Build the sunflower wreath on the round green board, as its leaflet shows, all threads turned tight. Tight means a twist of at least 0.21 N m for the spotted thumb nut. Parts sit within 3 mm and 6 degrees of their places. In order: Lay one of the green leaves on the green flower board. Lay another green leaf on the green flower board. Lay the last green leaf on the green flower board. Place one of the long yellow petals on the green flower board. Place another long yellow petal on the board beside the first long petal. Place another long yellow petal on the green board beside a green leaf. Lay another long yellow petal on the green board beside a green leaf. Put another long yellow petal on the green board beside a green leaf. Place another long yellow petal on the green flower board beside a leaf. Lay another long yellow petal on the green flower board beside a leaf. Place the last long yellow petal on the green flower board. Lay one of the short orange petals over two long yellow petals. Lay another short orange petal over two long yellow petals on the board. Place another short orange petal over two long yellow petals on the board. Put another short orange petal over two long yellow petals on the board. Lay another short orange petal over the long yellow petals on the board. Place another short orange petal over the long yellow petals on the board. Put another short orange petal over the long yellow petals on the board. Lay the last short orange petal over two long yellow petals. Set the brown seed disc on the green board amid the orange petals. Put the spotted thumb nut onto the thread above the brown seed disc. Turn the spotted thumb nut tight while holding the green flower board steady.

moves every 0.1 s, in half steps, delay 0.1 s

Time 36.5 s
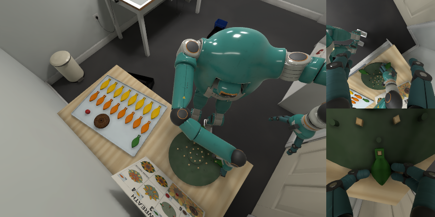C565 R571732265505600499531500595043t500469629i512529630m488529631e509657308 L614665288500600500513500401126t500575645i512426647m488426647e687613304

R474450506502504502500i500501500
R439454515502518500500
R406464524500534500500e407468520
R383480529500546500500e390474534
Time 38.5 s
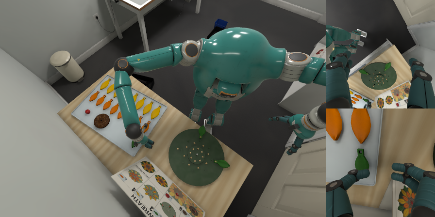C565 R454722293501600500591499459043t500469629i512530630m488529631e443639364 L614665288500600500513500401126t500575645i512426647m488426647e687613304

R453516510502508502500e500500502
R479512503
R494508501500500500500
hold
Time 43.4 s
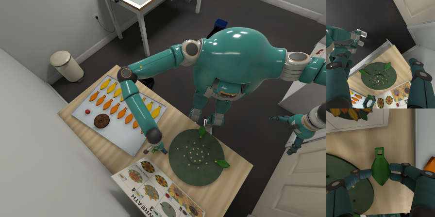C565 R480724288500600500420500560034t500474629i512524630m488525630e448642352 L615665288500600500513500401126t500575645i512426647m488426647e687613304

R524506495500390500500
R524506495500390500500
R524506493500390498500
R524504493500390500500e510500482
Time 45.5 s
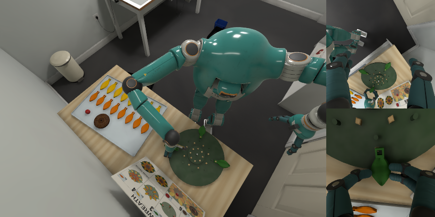C565 R498729288497600501469500405034t500474629i512524630m488525630e454646342 L615665288500600500513500401126t500575645i512426647m488426647e687613304

R502510502
R500508498
R502506498
R502506500
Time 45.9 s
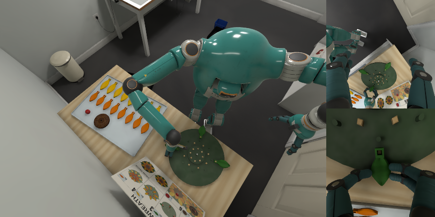C565 R499731288496600501469500405034t500474629i512524630m488525630e454647341 L614665288500600500513500401126t500575645i512426647m488426647e687613304

R502506502
R502506502
R500506500
hold
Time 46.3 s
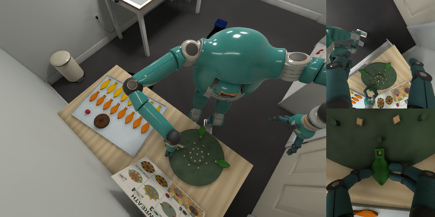C565 R499732289496600501469500405034t500474629i512524630m488525630e454648341 L614665288500600500513500401126t500575645i512426647m488426647e687613304

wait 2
Rt500502499i500499500m500499500
Rt500501500i500499500m500499500
Rt500498500i500502500m500502500
Rt500497500i500503500m500503500
Rt500496500i500504500m500504500
Ri500504500
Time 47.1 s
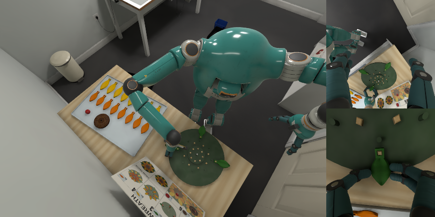C565 R499732289496600501469500405038t500472629i512526630m488527630e454648341 L615665288500600500513500401126t500575645i512426647m488426647e687613304

hold
hold
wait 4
R500486500498500498500t500496502i500503502m500504502
R498472502497500493500
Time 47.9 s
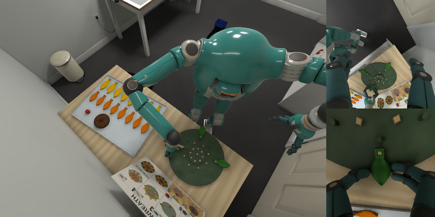C565 R499732289496600501469500405043t500470629i512529630m488529630e454648341 L615665288500600500513500401126t500575645i512426647m488426647e687613304

R490456508m500503501
R479450520500506498500t500499500
R458452540500532498500i500501500
R435464561500562500500e461458581
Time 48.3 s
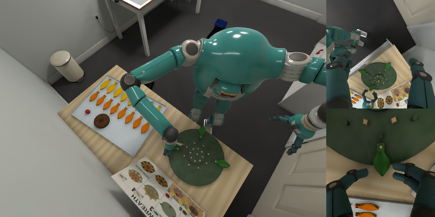C565 R497724290500600500468500405050t500466631i512532632m488533632e451644346 L614665288500600500513500401126t500575645i512426647m488426647e687613304

R421480574500586500500e462458596
R418490580500600500500e469462602
R415498583500606500500
R413500583500608500500
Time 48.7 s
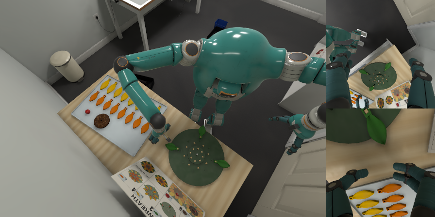C565 R481719305500600500421500439050t500466631i512533632m488533632e443635365 L614665288500600500513500401126t500575645i512426647m488426647e687613304

R413502583500608500500
R414498581500608500500
R416498581500608500500
R416500581502608500500
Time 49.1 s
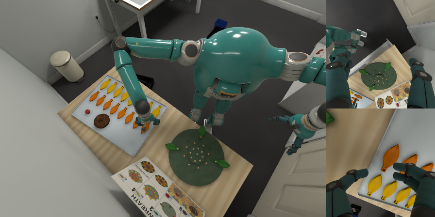C565 R463719323500600499401500515050t500466631i512533632m488533632e442627387 L614665288500600500513500401126t500575645i512426647m488426647e687613304

R413500583500608500500
R413500583500608500500
R413498583500608500500e523472559
R416498581500606500500e521478550
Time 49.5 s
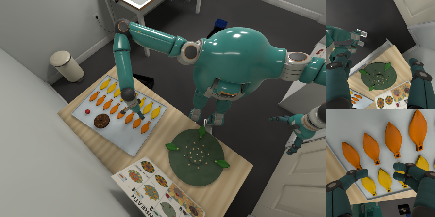C565 R444719340500600500442501581050t500466631i512533632m488533632e446618403 L615665288500600500513500401126t500575645i512426647m488426647e687613304

R414500581500606500500e519480541
R413500583502606502500e518482531
R415500583502608502500
R416498581500606500500
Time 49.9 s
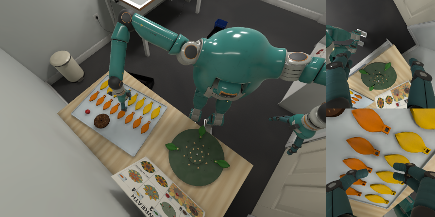C565 R426719358500600500518500598050t500466631i512533632m488533632e450614412 L615665288500600500513500401126t500575645i512426647m488426647e687613304

R414498581500606500500
R416500581500606500500
R416502581500606502500e494508499
R413502583500608502500e490516491
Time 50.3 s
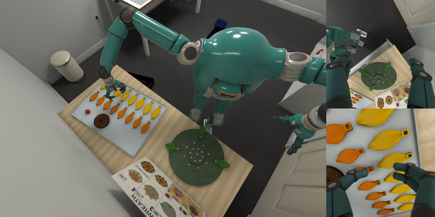C565 R407719375501600500583500556050t500466631i512533632m488533632e451613414 L615665288500600500513500401126t500575645i512426647m488426647e687613304

R414508581500606500500e483526478
R415516583502604500500
R422518572500594502500
R434520563500578502500
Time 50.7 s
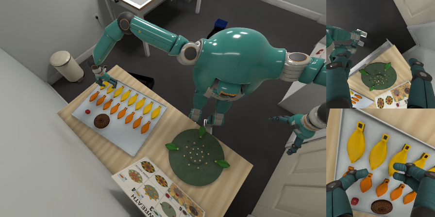C565 R389721393501600500598499480050t500466631i512533632m488533632e447618409 L615665288500600500513500401126t500575645i512426647m488426647e687614304

R448518548502544502500
R462514530
R480512514
R493510505
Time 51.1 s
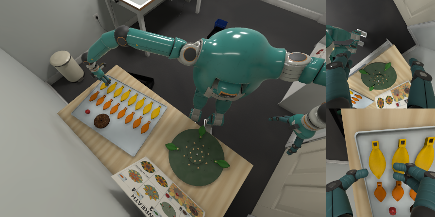C565 R378724403500600500584500446050t500466631i512533632m488533632e442628401 L614665288500600500513500401126t500575645i512426647m488426647e687614304

hold
hold
hold
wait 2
R503514507
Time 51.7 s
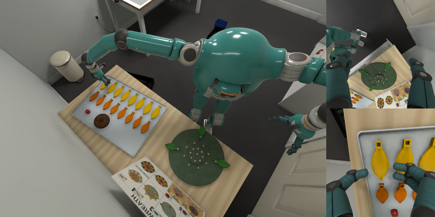C565 R377726404500600500585500447050t500466631i512533632m488533632e442630400 L615665288500600500513500401126t500575645i512426647m488426647e687614304

R504528511500498500500
R502532509
R502526502
R507516495
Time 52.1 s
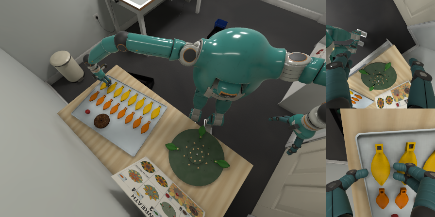C565 R377730406500600500585500447050t500466631i512533632m488533632e441633398 L614665288500600500513500401126t500575645i512426647m488426647e687614304

R512508492
R519502488
R526500485
R522500486
